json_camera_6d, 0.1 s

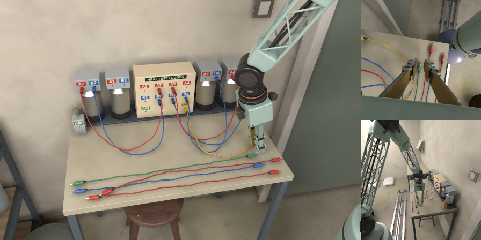R 290 93 1139, 23 71 66, 23 62 -75, 24. Base. Camera 847, 4 -77 -63
{"arm": {"position": [0.290, 0.093, 1.139], "rotation": [0.945, -0.327, 0.020, 0.231, 0.621, -0.749], "gripper": 0.024}, "base": [0.000, 0.000, 0.000]}

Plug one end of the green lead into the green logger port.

{"arm": {"position": [0.285, 0.098, 1.141], "rotation": [0.947, -0.321, 0.014, 0.222, 0.622, -0.751], "gripper": 0.019}, "base": [0.000, 0.000, 0.000]}
